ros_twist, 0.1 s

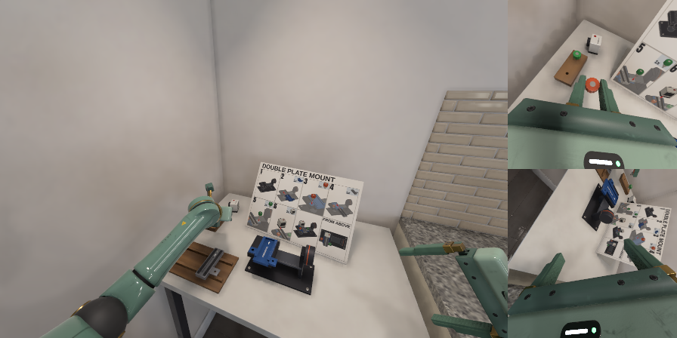R 470 -230 228, 42 61 -67, 53 43 73, 110. L 705 296 128, 79 11 -60, 14 -99 0, 25. Base. Head 15 23. Camera 151 23 573, 89 23 -39, 25 -97 0

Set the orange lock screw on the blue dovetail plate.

right_twist: {linear: {x: 0.000, y: 0.000, z: 0.000}, angular: {x: 0.00, y: 0.00, z: 0.00}}
right_gripper: {position: 0.110}
left_twist: {linear: {x: -0.152, y: -0.220, z: 0.071}, angular: {x: 0.01, y: -0.02, z: -0.32}}
left_gripper: {position: 0.012}
cmd_vel: {linear: {x: 0.000, y: 0.000}, angular: {z: 0.00}}
head: {pan: 0.00, tilt: 0.00}
